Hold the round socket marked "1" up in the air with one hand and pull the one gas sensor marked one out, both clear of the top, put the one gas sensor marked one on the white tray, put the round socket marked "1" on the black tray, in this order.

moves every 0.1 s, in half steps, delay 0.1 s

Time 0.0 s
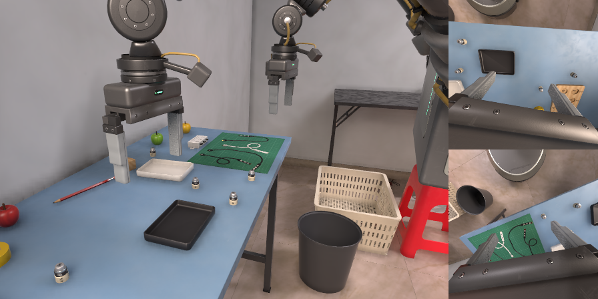C520 R539545451500600500451500413110e592440473 L472547358500600500451500413110e511461311

hold
B504500501
B515500503
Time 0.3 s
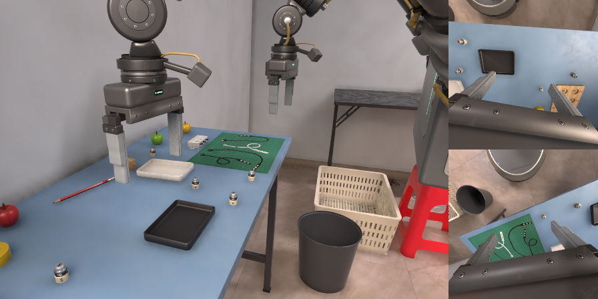C520 R539545451500600500451500413110e592440473 L472547358500600500451500413110e511461311

B530500506
B544500509
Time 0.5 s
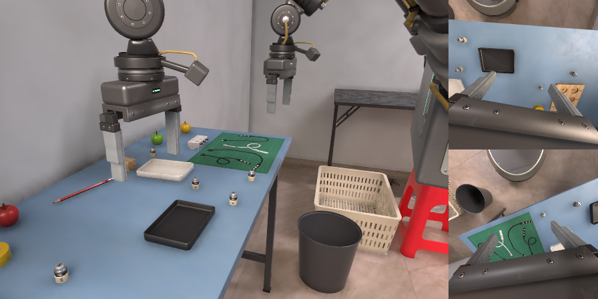C520 R536544452499600500452500413110e589440474 L470546358499600500451500413110e509461312

B555501512
B561501514
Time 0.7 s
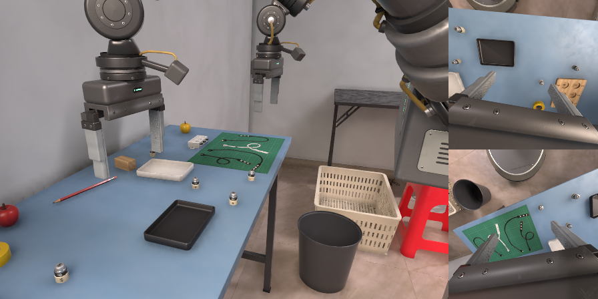C520 R527545455500600500453500412110e581440478 L461546361500600500453500412110e503461315

B563501513
B559501511
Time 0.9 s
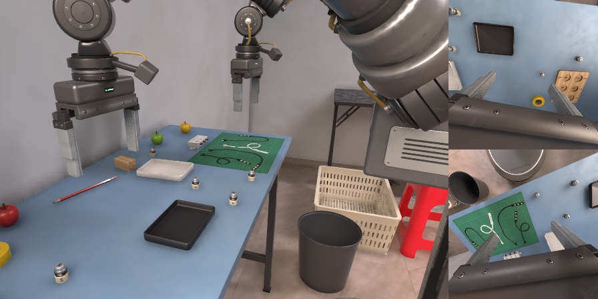C520 R513545460500600500455500411110e568440483 L450547364500600500454500411110e493461318

B554501511
B542500508
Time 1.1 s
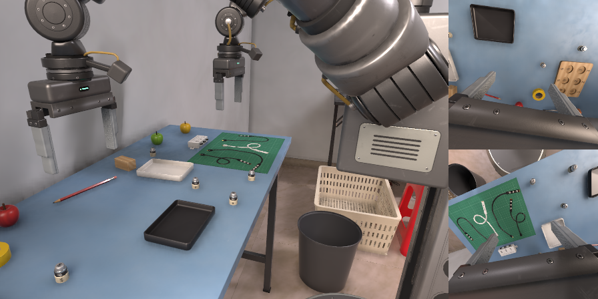C520 R501545463500600500456500410110e556440488 L440547367500600500456500410110e483461322

B528500505
B513500503
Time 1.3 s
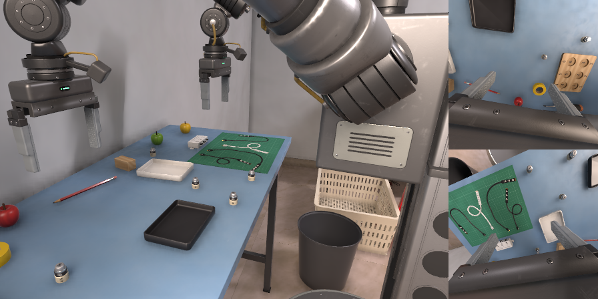C520 R493545466500600500457500410110e546440491 L432547369500600500457500410110e476461324

hold
hold
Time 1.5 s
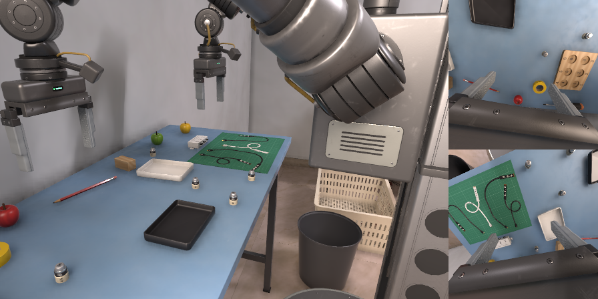C520 R491545466500600500457500410110e543440492 L431547369500600500457500410110e473461325

hold
hold
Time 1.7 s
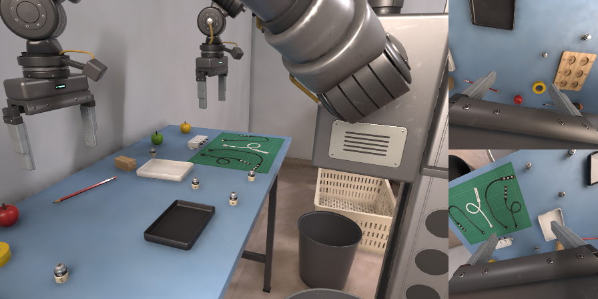C520 R493544466500600500457500410110e543440492 L432546369500600500457500410110e474461325

hold
hold
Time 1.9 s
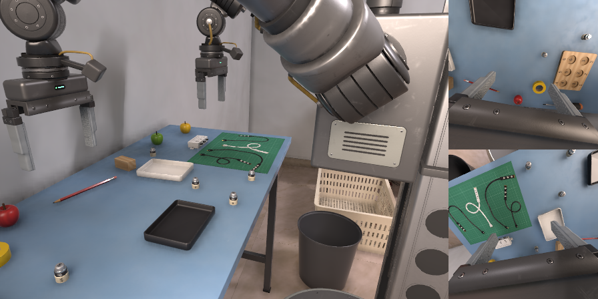C520 R492545466500600500457500410110e543440492 L431547369500600500457500410110e474461325

hold
hold
